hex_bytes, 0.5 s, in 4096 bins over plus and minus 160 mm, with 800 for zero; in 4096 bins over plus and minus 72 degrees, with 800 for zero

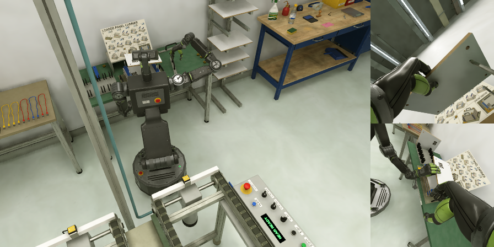R -90 1276 1931, -1 100 1, -97 -1 24, 51, tips 15 14 124, 21 79 125, 4 79 125, -13 80 122, -27 81 109. L -377 1383 2031, -35 -27 89, -31 94 16, 5, tips 16 -36 123, 21 -57 126, 6 -55 126, -13 -54 122, -26 -56 108. Base. Camera 2442, -1 73 68, 100 1 0

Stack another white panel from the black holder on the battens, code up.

80F83D7F68058008007998008008008008008008008008008008008008008008007D88168107FD7FF7FBFFF8008008008008008008008008008008008008008008008449187F9
